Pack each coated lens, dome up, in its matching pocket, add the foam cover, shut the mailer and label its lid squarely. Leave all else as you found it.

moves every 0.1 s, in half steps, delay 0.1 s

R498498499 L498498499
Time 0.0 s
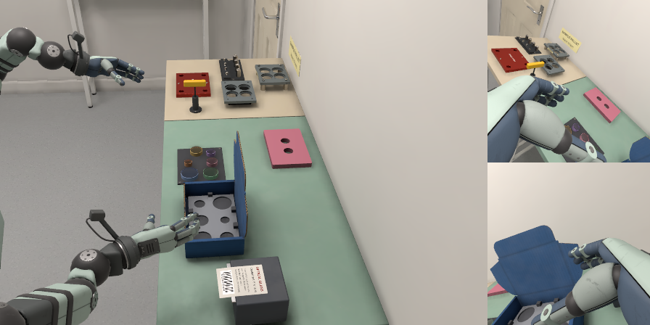C537 R467670432523526594596480482080t513490603i518589604m503590605r489590602e424629334 L429643535586536464470479407081t513510603i518411604m503411605r489410602e327647549

Lm500501500
Li498500500m500516499r500509501
Li496500500m500537488r500536496
Li496500500m501547468r502553473
Li497500500m502535463r502543457
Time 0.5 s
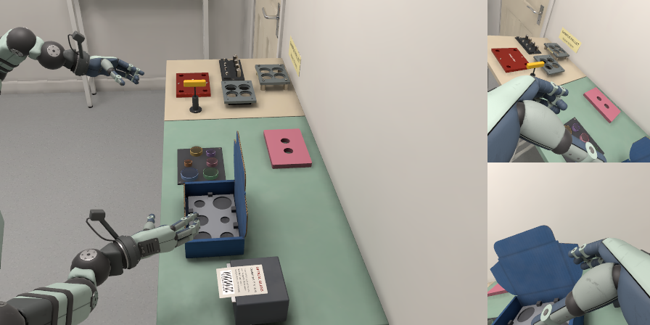C537 R467670433523526594596480482080t513490603i518589604m503590605r489590602e423629334 L429643535586536464470479407064t513510603i514411604m504456584r490458587e327647549

Lm501515474r502520463
hold
Lm500501495r500501494
Lm500500496r500499496
Rm500499500
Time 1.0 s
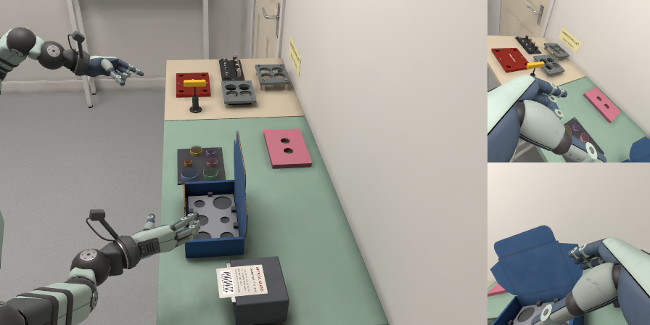C537 R467670433523526594596480482080t513490603i518589604m503590605r489590602e423629334 L429643535586536464470479407061t513511603i513411604m505464564r491467558e327647549

Ri498500500m500484499r500491501 Lr500499498
Ri496500500m500463488r500464495
Ri496500500m501453468r502447473
Ri497500500m502465463r502458456
Rm501485474
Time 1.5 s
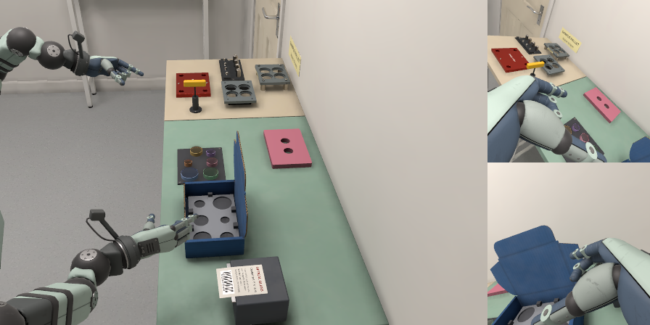C537 R467670433523526594596480482062t513490603i514589604m504540577r491536577e423629334 L429643535586536464470479407061t513511603i513411604m505463563r491466556e327647549

hold
Rm500499495r500499494
Rm500500496r500500496
R497496497 L497494497
R497484497e502488501 L497484497e500484500
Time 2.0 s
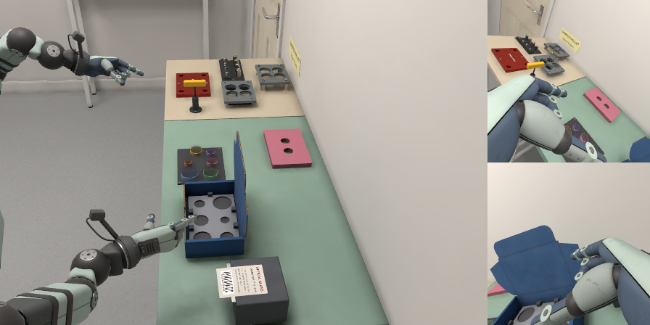C537 R467670432523526594596480482061t513489603i513589604m505537563r491533556e423629334 L429643535586536464470479407061t513511603i513411604m505463563r491466556e327647549

R498470499e504472501 L497470497e500470500
R498456499e502458501 L498456499e502458501
R498446499e495444503 L498446499e503450500
R498444499e492442504 L498444499e504448498
R497452497e497452503 L497452497e503454500
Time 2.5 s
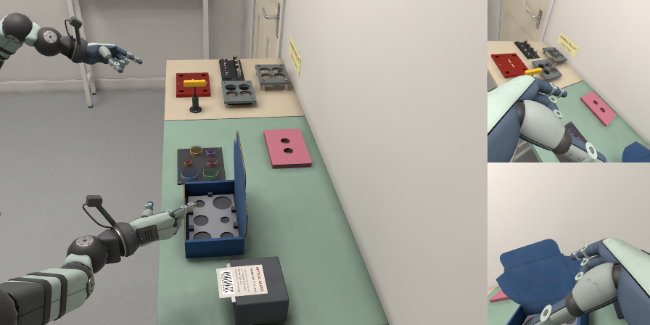C537 R467658433522526594596480482061t513489603i513589604m505537563r491534556e422617334 L429631535586536464470479407061t513511603i513411604m505463563r491466556e327636549

R497456497e500456503 L497456497e503456500
R498458499e503458503 L498456499e500456500
R498456499e502458501 L498456499e500456500
R500456497e502458501 L497456497e502456501
R497454497e502456501 L497456497e502456501
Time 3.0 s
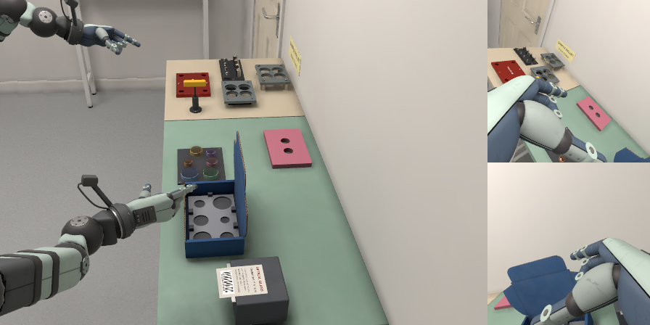C537 R467647433523526594596480482061t513489603i513589604m505537563r491534556e422605334 L429620535586536464470479407061t513511603i513411604m505463563r491466556e327624549

R497456497e503458503 L498456499e500456500
R498466499e509468502 L498464499e499460502
R498478499e512482502 L497476497e499472502
Re507494501
hold
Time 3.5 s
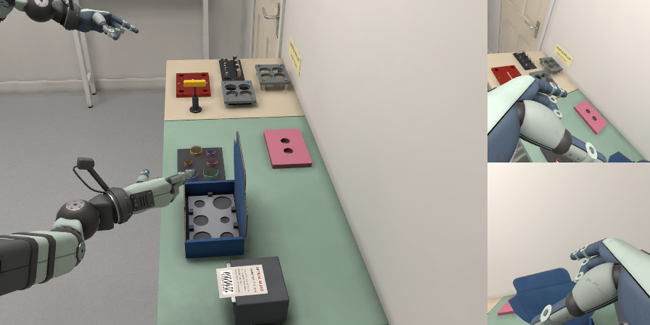C537 R467639432523526594596480482061t513489603i513589604m505537563r491534556e424598334 L428613535586536464470479407061t513511603i513411604m505463563r491466556e327616549

hold
hold
hold
R501502496494494498500t500503501i500498501 L495508496505502507500t500497501i500502501
R502506494487486497500t500506501i500495501 L491524492511504515500t500494501i500505501
R505512491475476492500t500509501i500491501 L482548487521510531500t500491501i500509501
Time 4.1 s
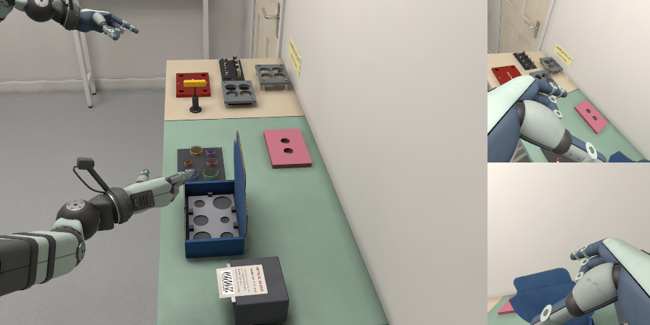C537 R467640432520528594597478486059t513491604i513588604m505537563r491534556e422597333 L428614535585539464470480407059t513509604i513412604m505463563r491466556e327615549

R506518487465466489500t500510500i500490500 L476566482530514546500t500490500i500510500
R506520487462464489500t500510500i500491499 L477568481534516549500t500490500i500509499e514446486
R507518488462464492500t500511500i500491500 L478568482536514551500t500489500i500509500e514426477
R506516490461464491500t500511500i500491500 L476568485536514551500t500489500i500509500e523420470
R506518490456460487500t500506500i500494500 L474580481540518562500t500489500i500511500e545408462
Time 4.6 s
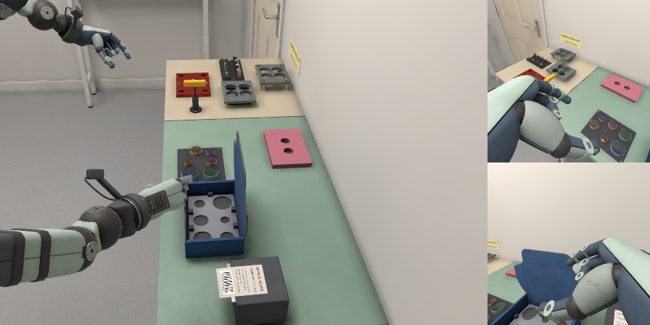C537 R468646429496556583593472523035t513507605i513572605m505537563r491534556e416589334 L422633531556578472464493407035t513493605i513428605m505463563r491466556e331601545

R506524490452454486500t500503500i500495500 L472590477546520570500t500498500i500503500e573392441
R507526488448452488500t500503500i500496500 L472598474549522572500t501488498i501513498m500500498r500500498e599382413
R507526488448452488500 L472598474549520572500t500501500i500502500m501500500r500500499e623392389
R505526491449452486500t500499500i500499500 L471598476548520571500t500499500i500502500e654432384
R504526493451452487500t500505499i500493499m500500499r500500499 L469600474545520568500t500496500i500504500e676484386
